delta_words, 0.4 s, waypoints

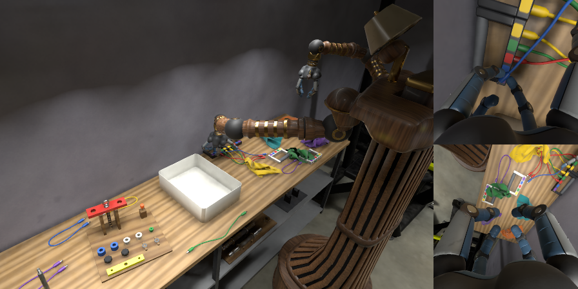R 582 683 1676, 0 100 0, -41 0 91, 44, tips 0 -32 178, 31 0 179, 0 31 178, -32 0 179. L 51 1126 1651, -6 98 20, 97 1 25, 163, tips 0 148 155, 15 0 178, 0 -34 132, -14 1 178. Base. Camera 1170, 3 54 84, 100 -5 0

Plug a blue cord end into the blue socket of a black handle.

R right 0 open 1t500500500i500500500m500500500r500500500 L down 5 away 1 close 1t500500500i492500495m500500500r509499495 B500500500
